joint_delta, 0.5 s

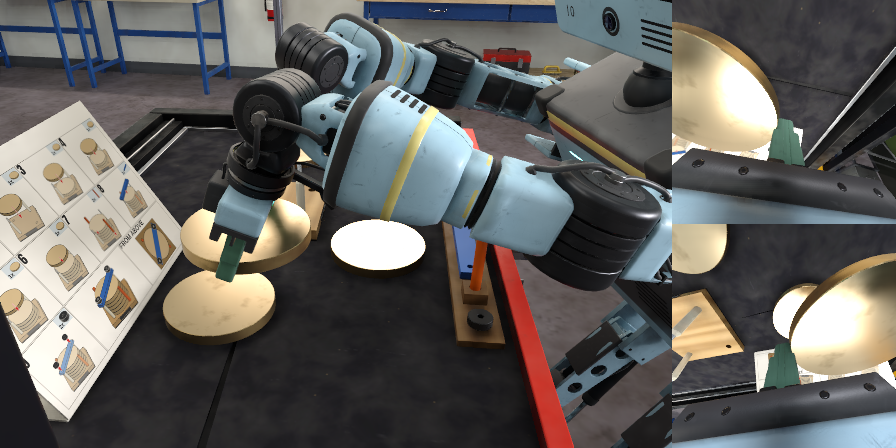R joints 137 -6 -91 37 85 -92 55, 685 -18 178, 35 -10 -93, 23 97 -2, 0. L joints 134 13 -85 40 89 -86 14, 734 164 172, 35 -10 -93, 23 97 -2, 0. Torso joints 388. Base. Camera 677 690 528, -12 -86 -50, -99 14 -1

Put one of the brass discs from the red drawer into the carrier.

R506510512532507515518500 L506506514535516506514500 T501 B493474447
